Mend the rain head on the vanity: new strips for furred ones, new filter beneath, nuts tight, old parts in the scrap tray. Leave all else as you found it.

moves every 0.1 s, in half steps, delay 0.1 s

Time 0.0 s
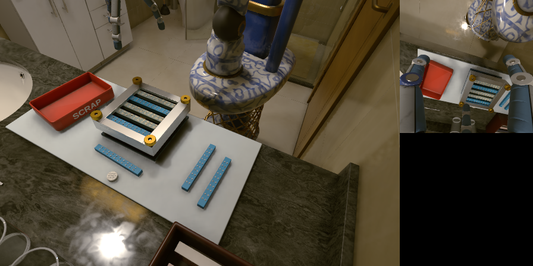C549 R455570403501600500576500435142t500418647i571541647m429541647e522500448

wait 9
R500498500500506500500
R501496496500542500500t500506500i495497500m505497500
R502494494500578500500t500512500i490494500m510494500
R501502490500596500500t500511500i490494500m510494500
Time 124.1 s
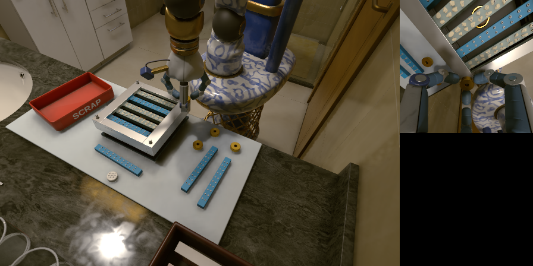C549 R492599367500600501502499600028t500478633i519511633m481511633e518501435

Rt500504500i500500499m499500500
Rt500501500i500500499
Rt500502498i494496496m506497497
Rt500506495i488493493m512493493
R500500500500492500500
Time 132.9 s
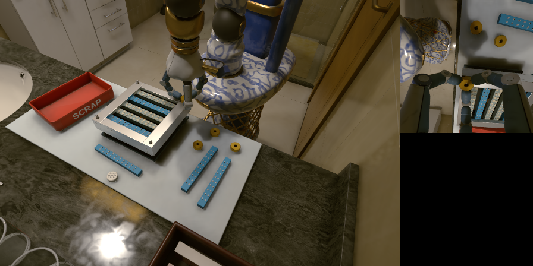C549 R492599367500600500438500422022t500482633i516509632m483509632e518501435

R500498500500380500500
R500498500500380500500
R500500500502378501500
R500498500502378501500
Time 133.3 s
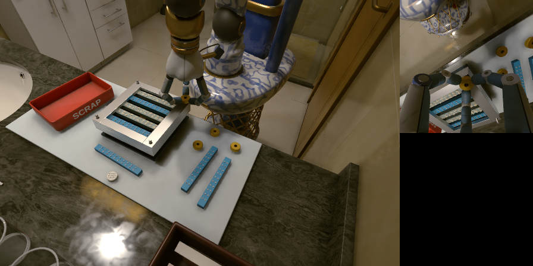C549 R492599367500600500522500402022t500482633i517509632m483509632e518501435

R500498500500378500500
R500498500500378500500
R500498500499378502500
R500498500502378501500
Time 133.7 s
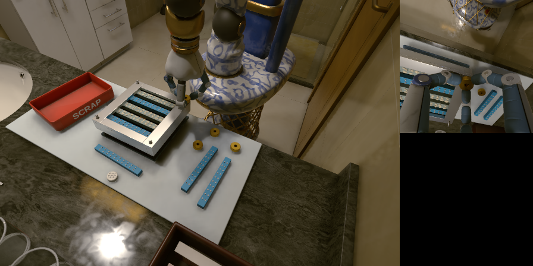C549 R492599367500600500584500446022t500482633i517509632m483509632e518501436

R500498500502378501500
R500500500502378501500
R501498502500378500500
R499498502500386500500
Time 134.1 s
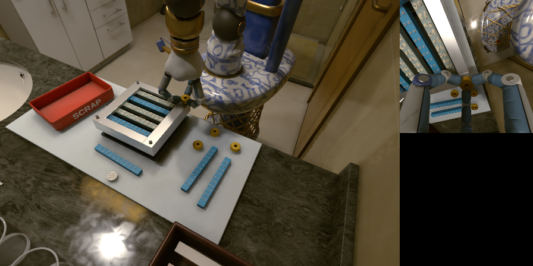C549 R492599367500600500595500532022t500482633i517509632m484509632e518501435

R499498502500428500500
hold
R499498502500496500500
hold
